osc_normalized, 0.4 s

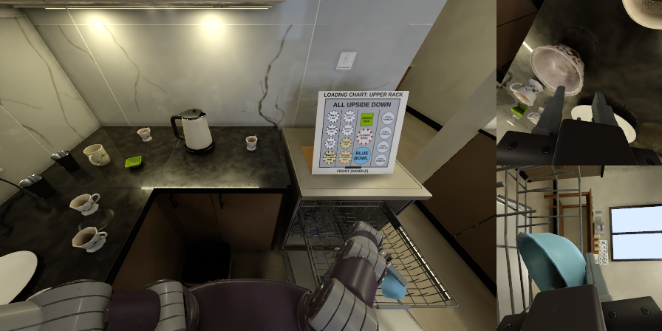R 191 -620 658, -87 -49 -8, -1 -14 99, 21. L 12 587 947, 52 -2 -86, -54 77 -34, 41. Base. Head 0 43. Camera 23 0 1469, 73 0 -68, 0 -100 0

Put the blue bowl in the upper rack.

[0.006, 0.007, -0.055, -0.006, 0.008, 0.002, 1.00, 0.000, 0.000, 0.000, 0.000, 0.000, 0.000, 0.13, 0.000, 0.000, 0.000, 0.000, 0.000]
